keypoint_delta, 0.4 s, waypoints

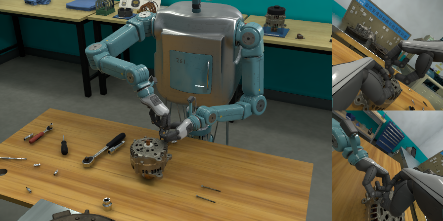R -29 777 1261, 0 100 0, 70 0 -72, 0, tips 17 35 107, 19 53 108, 7 45 63. L -40 800 1262, -98 18 0, 0 0 100, 0, tips 18 -39 105, 19 -51 107, 7 -43 69. Base. Camera 958, -1 48 87, 100 1 0

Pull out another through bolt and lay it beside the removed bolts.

R500500500498500503504500496t502515491i503486491m500500500 L500500501499500499499500499t501492496i502509495m500500496 B500500500
